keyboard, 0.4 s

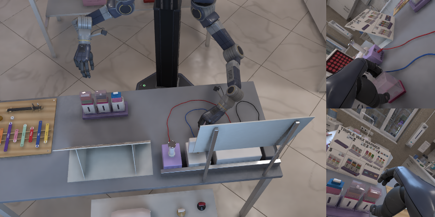R -377 1247 1058, 9 94 -32, -16 -30 -94, 57, tips 15 11 124, 24 83 126, 6 83 126, -10 41 66, -21 39 59. L 206 1464 860, -17 95 -28, 85 28 45, 34, tips 15 -19 125, 24 -68 126, 6 -68 126, -10 -40 66, -21 -39 60. Base. Camera 1520, -1 83 56, 100 1 0

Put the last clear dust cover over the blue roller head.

L> f1 x17 thumb 1 -17 -3 index -1 3 -2 middle -1 9 -3 ring 0 0 -3 little 1 0 -3
